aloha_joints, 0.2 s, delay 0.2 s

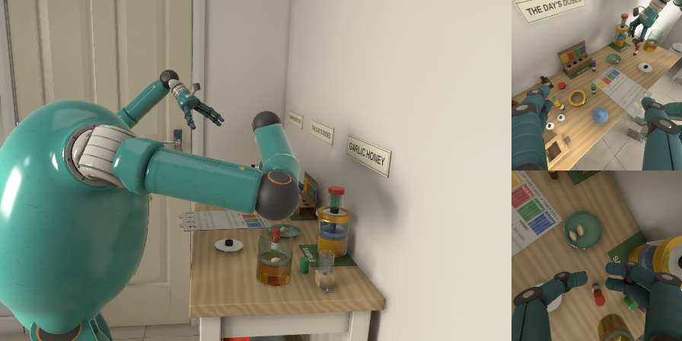R joints 73 54 -42 114 -109 99 -64, 487 -153 125, 31 7 -95, 63 -76 15, 22, tips 0 -20 129, 12 19 131, -12 19 131. L joints 36 73 17 105 -69 89 -118, 441 320 291, 39 -67 -63, -88 -47 -5, 126, tips 0 75 145, 12 -74 147, -12 -74 147. Torso joints 475. Base. Camera -82 -1032 466, 47 85 -23, 88 -47 4
[0.628, 1.283, 0.305, 1.827, -1.200, 1.555, -2.065, 1.00, 0.000, 0.075, 0.145, 0.012, -0.074, 0.147, -0.012, -0.074, 0.147, 1.267, 0.938, -0.738, 1.987, -1.910, 1.733, -1.116, 0.17, 0.000, -0.020, 0.129, 0.012, 0.019, 0.131, -0.012, 0.019, 0.131, 0.475, 0.000, 0.000, 0.000]

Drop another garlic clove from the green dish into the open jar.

[0.628, 1.281, 0.303, 1.827, -1.200, 1.555, -2.065, 1.00, 0.000, 0.075, 0.145, 0.012, -0.074, 0.147, -0.012, -0.074, 0.147, 1.418, 0.660, -0.886, 1.408, -1.767, 1.752, -1.111, 0.18, 0.000, -0.020, 0.129, 0.012, 0.018, 0.130, -0.012, 0.019, 0.131, 0.476, 0.000, 0.000, 0.000]
